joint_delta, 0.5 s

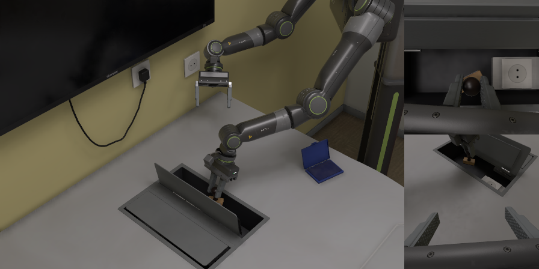R joints 48 -17 41 -140 67 -80, 608 179 270, 5 77 -64, 100 0 8, 105. L joints 33 29 43 17 -62 29, 622 515 152, 26 22 -94, 64 -77 0, 26. Torso joints 801. Camera 687 1870 1497, -2 -78 -63, -100 4 -2

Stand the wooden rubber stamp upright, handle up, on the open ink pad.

R498499505498502502500 L452531610536440485474
